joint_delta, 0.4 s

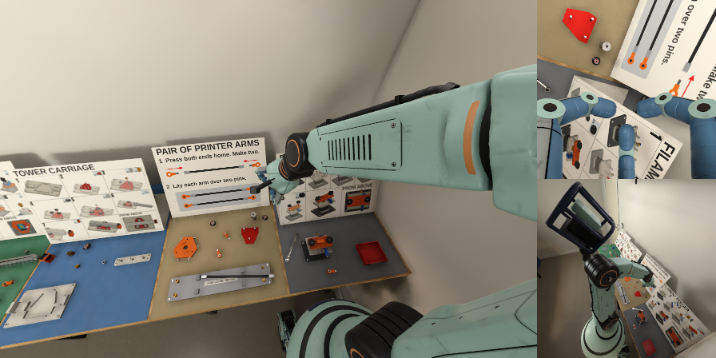R joints -17 -7 132 9 23 12, 389 141 250, 40 22 -89, 91 -10 39, 25, tips 0 -21 132, 18 10 133, -18 10 133. Torso joints 300. Base. Head -8 50. Camera 47 199 696, 64 -9 -77, -14 -99 0

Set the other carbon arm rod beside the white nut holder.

R617563321495644388501t500500500i500500500m500500501 B500500500 E501500
